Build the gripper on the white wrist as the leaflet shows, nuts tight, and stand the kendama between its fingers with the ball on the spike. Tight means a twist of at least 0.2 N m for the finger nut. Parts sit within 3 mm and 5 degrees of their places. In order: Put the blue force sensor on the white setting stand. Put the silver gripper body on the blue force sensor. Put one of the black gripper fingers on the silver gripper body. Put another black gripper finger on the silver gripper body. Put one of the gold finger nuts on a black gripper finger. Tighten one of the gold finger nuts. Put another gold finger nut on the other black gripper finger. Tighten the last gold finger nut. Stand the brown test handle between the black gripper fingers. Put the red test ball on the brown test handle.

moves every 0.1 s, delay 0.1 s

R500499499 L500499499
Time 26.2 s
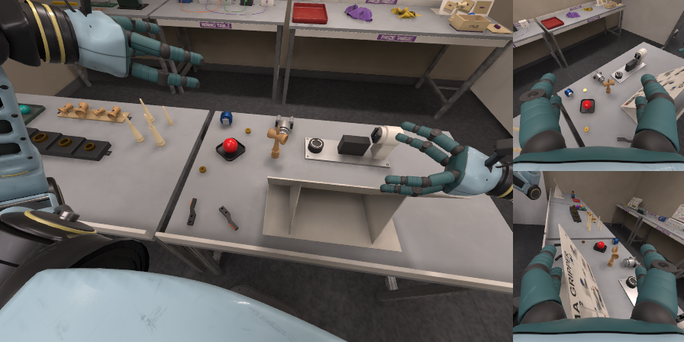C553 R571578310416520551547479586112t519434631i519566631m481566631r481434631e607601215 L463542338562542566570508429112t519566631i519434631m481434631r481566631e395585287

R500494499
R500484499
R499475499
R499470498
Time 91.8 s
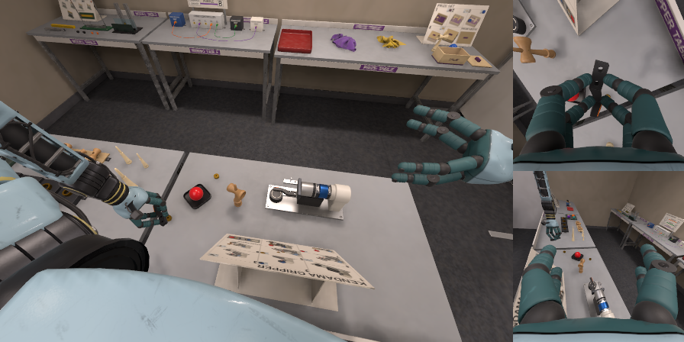C553 R571568310416520550547479586112t519434631i519566631m481566631r481434631e610598217 L423646309534594502436525427013t519513630i519484631m481488631r481511631e404519295

R500523498e500523501 L500523499e500523500
R500530498e499528499 L500530499e498530501
R500532499e499529499 L500532499e497533501
R500531499e499529500 L500530499e499531501
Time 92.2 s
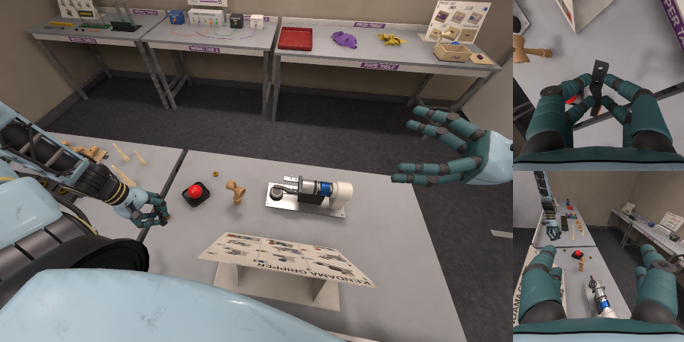C553 R571569310416520550547479586112t519434631i519566631m481566631r481434631e610599217 L423647309534594502436525427013t519513630i519484631m481488631r481511631e403521295

R500528499e500528501 L500528499e500528500
R500528498e500529501 L500528498e500529501
R500527498e500528501 L500528498e501528500
R500528498e500529501 L500528498e501529501
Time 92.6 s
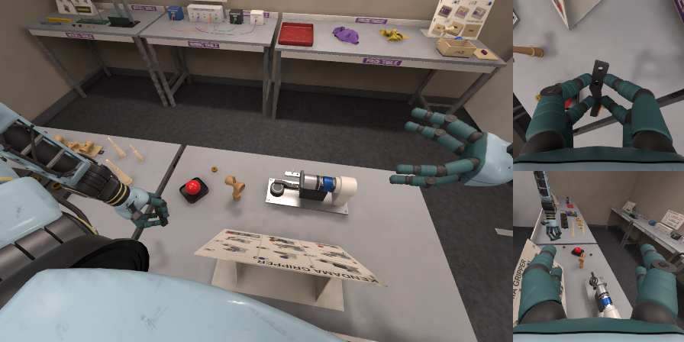C553 R571570310416520550547479586112t519434631i519566631m481566631r481434631e609599217 L423647309534594502436525427013t519513630i519484631m481488631r481511631e403522295

R500528499e500529501 L500528499e501529501
R500528499e500528501 L500527499e501528500
R500527499e501527501 L500526499e501527500
R500522498e502526502 L500522499e503523499
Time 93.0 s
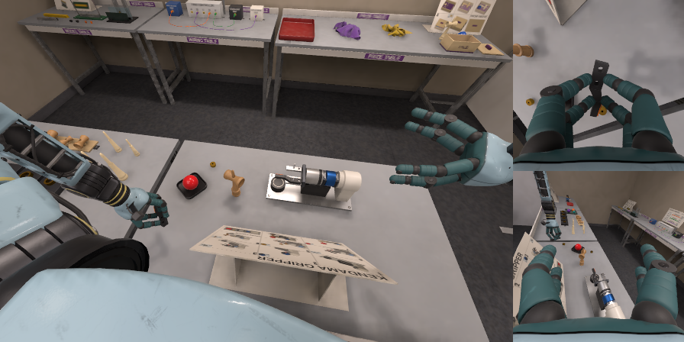C553 R571570310416520550547479586112t519434631i519566631m481566631r481434631e609599217 L423647309534594502436525427013t519513630i519484631m481488631r481511631e403521295

R500515498e502520503 L500515499e504516499
hold
hold
hold
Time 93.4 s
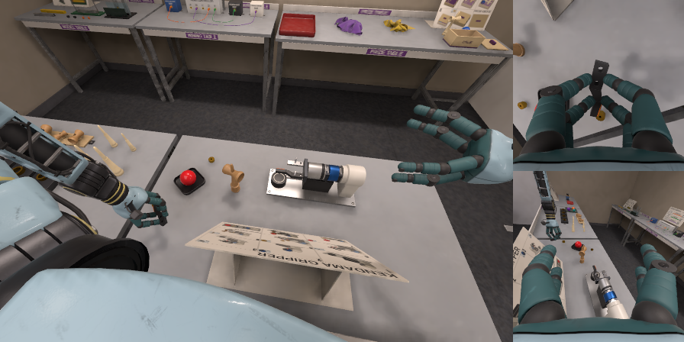C553 R571568310416520550547479586112t519434631i519566631m481566631r481434631e610597218 L423645309534594502436525427013t519513630i519484631m481488631r481511631e404518295

hold
L502493512507511498500
L505485525515523496500
L510477538525536496500
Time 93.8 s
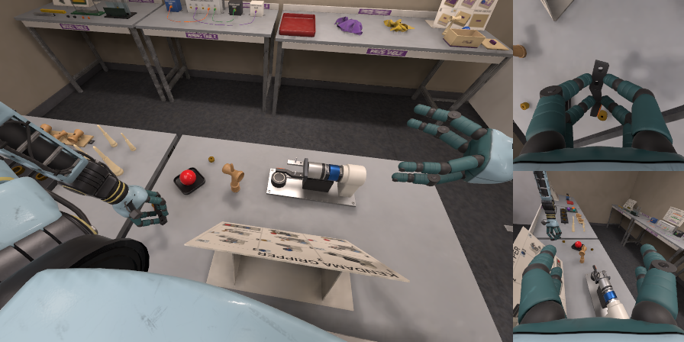C553 R571568310416520550547479586112t519434631i519566631m481566631r481434631e610597218 L424644313536593504430530435013t519513630i519484631m481488631r481511631e403518294

L516473543530544497500t500487495m500523487
L523470545535551500500
L530468545538555503500
L538468543540557507500
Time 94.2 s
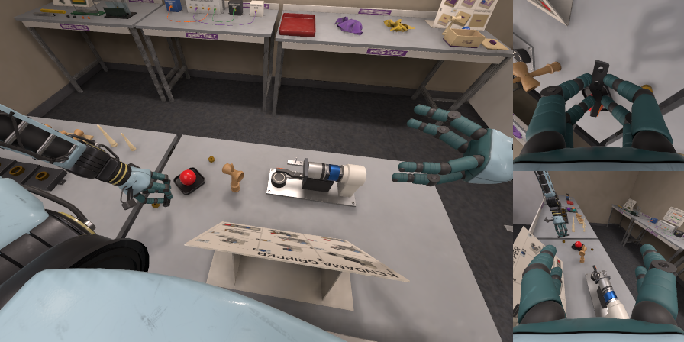C553 R571568310416520550547479586112t519434631i519566631m481566631r481434631e610597218 L431635327543589515411544492013t518514631i519485631m481489630r481511631e400516288

L544469540540558510500
L549472537538558514500
L552474534537559518500
L555478532535559521500
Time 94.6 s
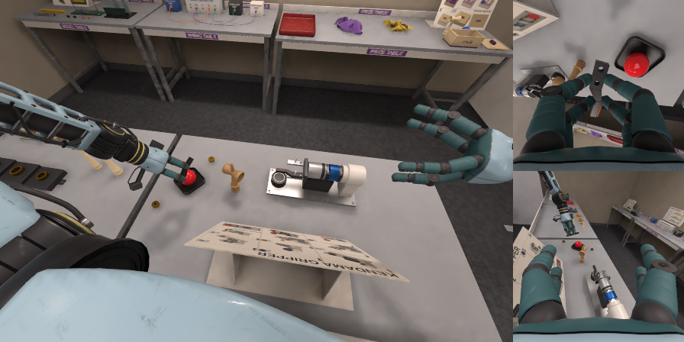C553 R571568310416520550547479586112t519434631i519566631m481566631r481434631e610597218 L445626340544587524425520563013t518514631i519485631m481489630r481511631e401515288

L558481529533560523500
L560484527529561524500
L560488525526561525500
L555492521522557524500e550494527
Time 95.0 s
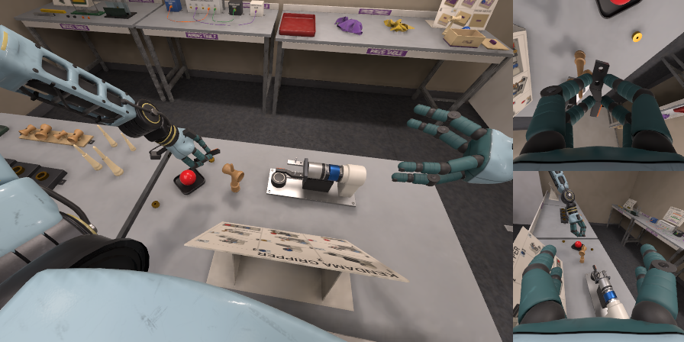C553 R571568310416520551547479586112t519434631i519566631m481566631r481434631e610597217 L463620350537589527482479596013t518514631i519485631m481489630r481511631e416510297

L550495518519552522500e535504523
L546497516516550520500e519514522
L546498518515553521500e509526525
L548500520515558523500e504539530
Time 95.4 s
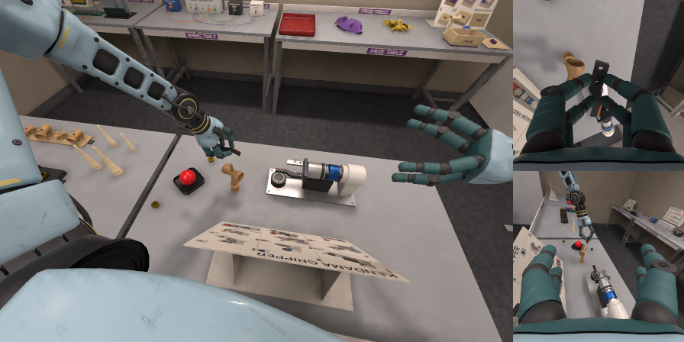C553 R571568310416520551547479586112t519434631i519566631m481566631r481434631e610597217 L479619356530592524544464582013t518514631i519485631m481489630r481511631e425512305

L550501522515562524500e503549533
L545502520513558521500e512544530
L530501514508540514500e513530520
L515501506504522507500e510514510
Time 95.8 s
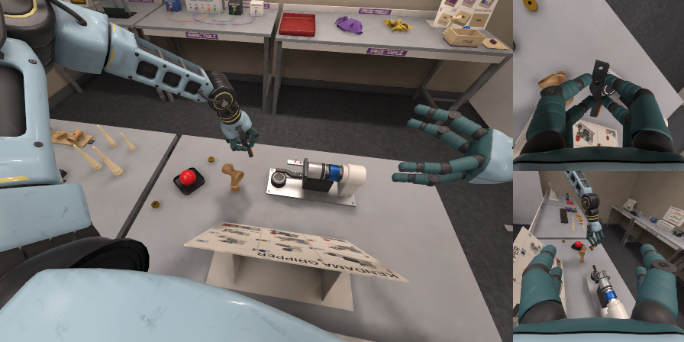C553 R571568310416520551547479586112t519434631i519566631m481566631r481434631e610597217 L493620362521596520590473533013t518514631i519485631m481489630r481511631e428525314

Le504506504
hold
hold
L514503503502520506500
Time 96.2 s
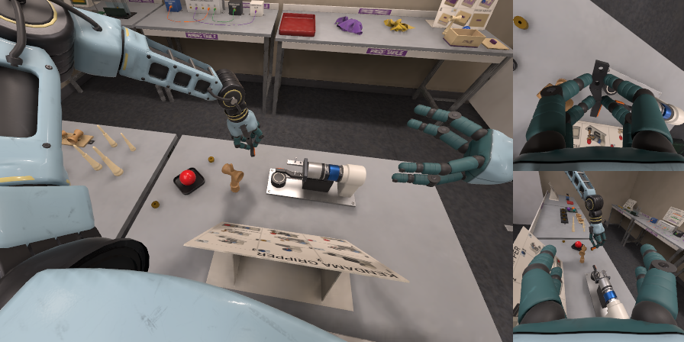C553 R571568310416520550547479586112t519434631i519566631m481566631r481434631e610597217 L495620363521596520593475526013t518514631i519485631m481489630r481511631e429526315

L529505507504540513500e523526515
L531504506505542513500e522530516
L520502503503528508500
L507500500
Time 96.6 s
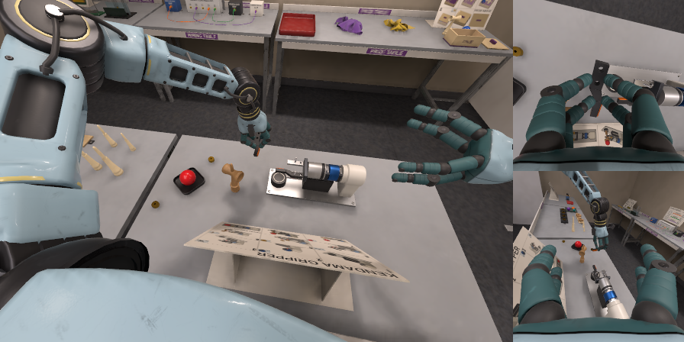C553 R570568310416520550547479586112t519434631i519566631m481566631r481434631e609597217 L502621364516597517598486489013t518514631i519485631m481489630r481511631e435533318

hold
hold
hold
hold
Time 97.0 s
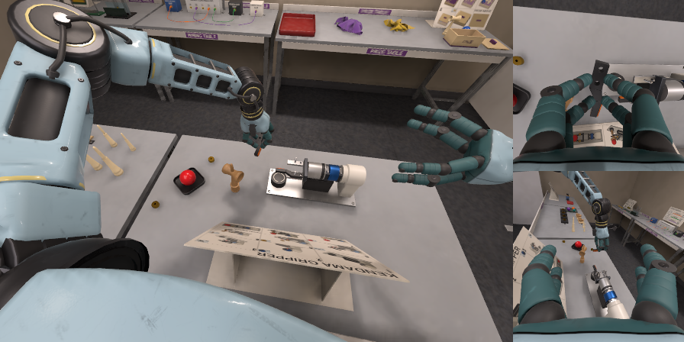C553 R571568310416520550547479586112t519434631i519566631m481566631r481434631e610597217 L503621364516597517598486485013t518514631i519485631m481489630r481511631e435534319

L489484493501508501500
L477468486502516502500
L467456481503522502500
L462456478503524503500
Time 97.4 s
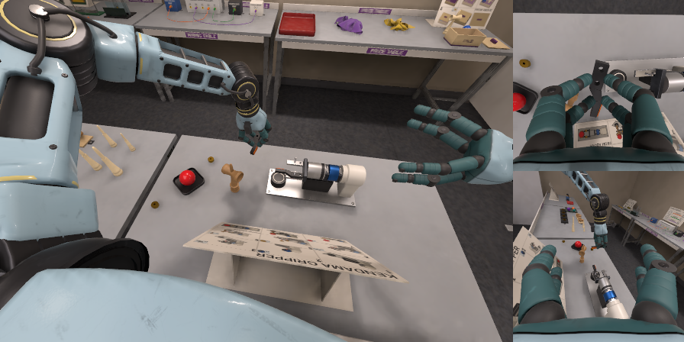C553 R570568310416520550547479586112t519434631i519566631m481566631r481434631e609597217 L497614361517597516595488473013t518514631i519485631m481489630r481511631e427530316

L462462478503525503500
L463468479503525503500
L463475479503525503500
L463479479503525503500
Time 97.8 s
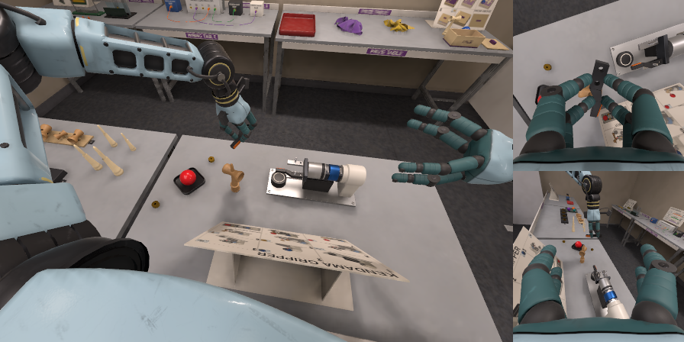C553 R571568310416520550547479586112t519434631i519566631m481566631r481434631e610597217 L486603355518597516585492448013t518514631i519485631m481489630r481511631e412528308

L463482478502525503500e460514476
L463483478502525504500e462518476
L463484478503525504500
L463484478503525504500
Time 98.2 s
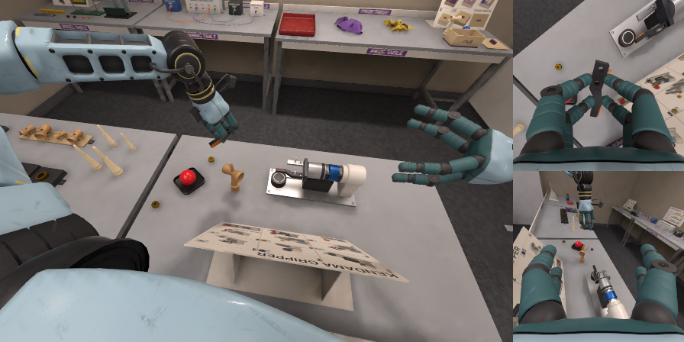C553 R571568310416520550547479586112t519434631i519566631m481566631r481434631e610597217 L474597349520597514568497426013t518514631i519485631m481489630r481511631e399534300

R500500499 L463484478503525503500
L463484478502525503500
L463484478502526503500
L465486479502524504500
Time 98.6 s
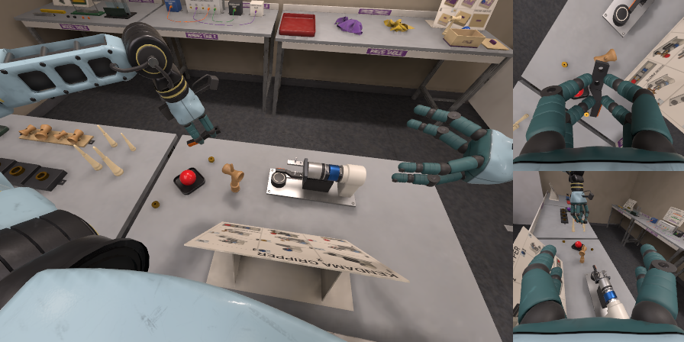C553 R571568310416520550547479586112t519434631i519566631m481566631r481434631e610597217 L463592342521597512545502411013t518514631i519485631m481489630r481511631e389544291

L474490485502518503500
hold
hold
L499499498
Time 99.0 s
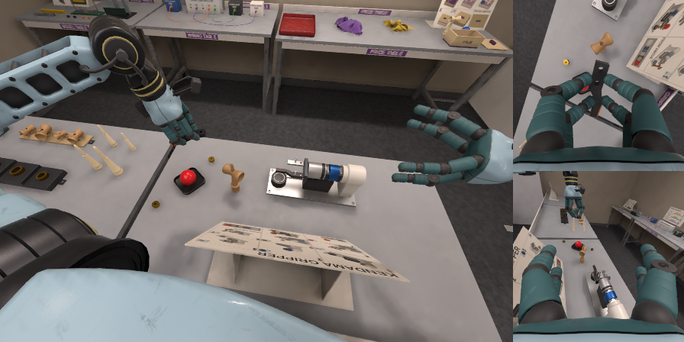C553 R571568310416520550547479586112t519434631i519566631m481566631r481434631e610597218 L456590339520597511530505405013t518514631i519485631m481489630r481511631e386550286

hold
hold
hold
hold
L499499498
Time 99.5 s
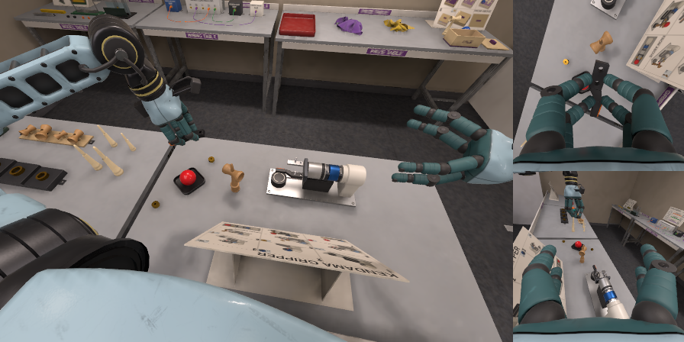C553 R571568310416520550547479586112t519434631i519566631m481566631r481434631e610597217 L456590338520597511530504405013t518514631i519485631m481489630r481511631e386550286

hold
hold
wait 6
Le500500501
Le500500501
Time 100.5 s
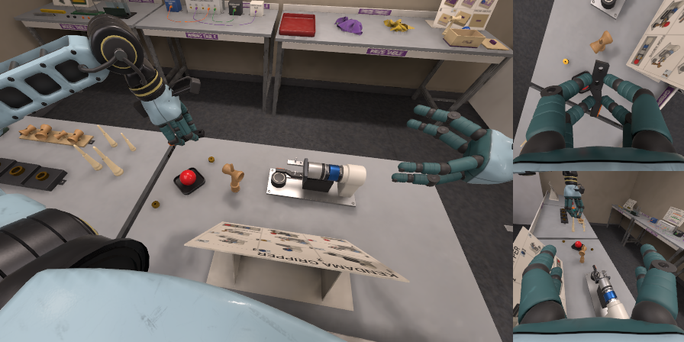C553 R571568310416520550547479586112t519434631i519566631m481566631r481434631e610597217 L456590338520597511530504405013t518514631i519485631m481489630r481511631e386550286

Le500500501
Le500500501
hold
hold
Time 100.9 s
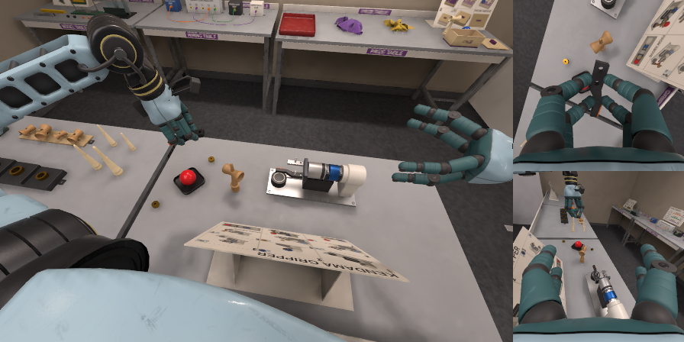C553 R571568310416520550547479586112t519434631i519566631m481566631r481434631e610597218 L456589338520597511530504405013t518514631i519485631m481489630r481511631e386550286

hold
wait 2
L498499499
L495500500500498500500
L492500501500496501500
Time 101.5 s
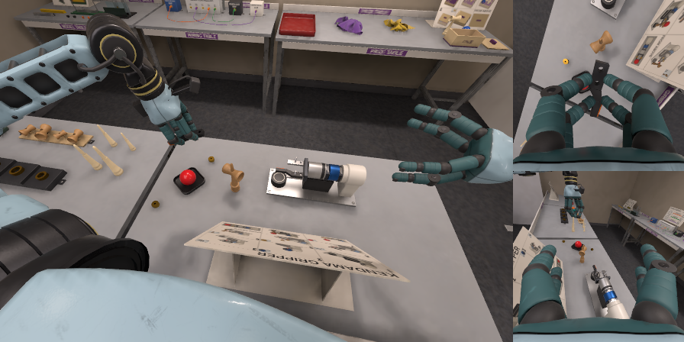C553 R571568310416520550547479586112t519434631i519566631m481566631r481434631e610597218 L456589338520597511531504405013t518514631i519485631m481489630r481511631e386551286

L488502502500494501500
L486504502500493501500
Re500500500 L486506503500493501500e498513496
Re500500500 L488508503500493501500e499515498
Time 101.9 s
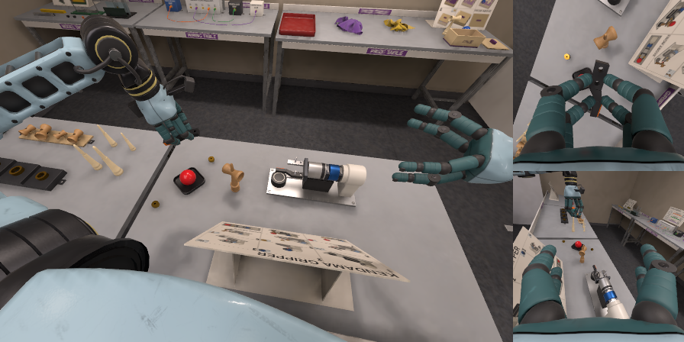C553 R571568310416520550547479586112t519434631i519566631m481566631r481434631e610597218 L452591339518598512537504407013t518514631i519485631m481489630r481511631e385554284

Re500500501 L493509503499493501500e501515501
L499510502499495501500e503512505
L504509502e504507507
L507507501500498501500e506513509
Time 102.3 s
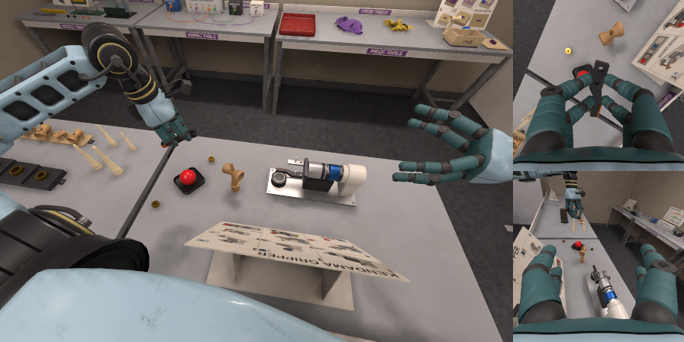C553 R571567310416520550547479586112t519434631i519566631m481566631r481434631e610597218 L450593341517598512543504410013t518514631i519485631m481489630r481511631e385558285

L513507501500500501500e512529515
L522507501500502501500e523542525
L533505502500506501500e531542533
L541501502500509501500e533531535
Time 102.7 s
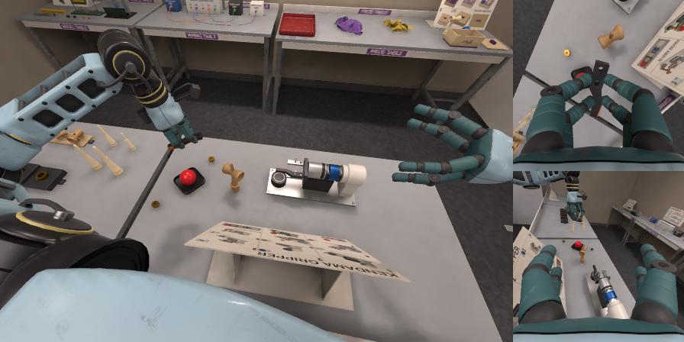C553 R571567310416520551547479586112t519434631i519566631m481566631r481434631e610597218 L456596342516598511542504409013t518514631i519485631m481489630r481511631e391569291

L543497502500510502500e534516536
L541494501500510501500e530504532
L535492501500510501500e525497527
L528491500500508500500e520493521
